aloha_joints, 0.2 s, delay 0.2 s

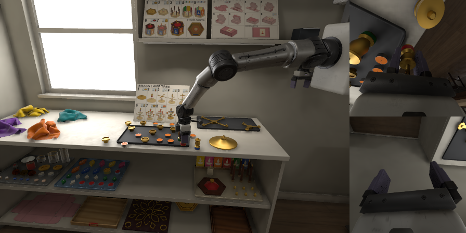R joints 75 40 -82 116 79 -93 75, 453 -149 306, 0 0 -100, 1 100 0, 94. L joints 47 84 -102 69 111 -38 65, 266 716 62, 0 0 -100, -100 1 0, 31. Torso joints 582. Base. Camera -707 966 570, 92 -19 -35, -19 -98 1
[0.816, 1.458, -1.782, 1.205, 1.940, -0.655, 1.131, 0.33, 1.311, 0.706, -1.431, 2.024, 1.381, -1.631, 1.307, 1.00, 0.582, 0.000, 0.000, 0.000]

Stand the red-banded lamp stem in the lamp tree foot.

[0.919, 1.576, -1.698, 1.539, 1.609, -0.790, 1.505, 0.22, 1.311, 0.706, -1.431, 2.024, 1.381, -1.632, 1.307, 1.00, 0.582, 0.000, 0.000, 0.000]
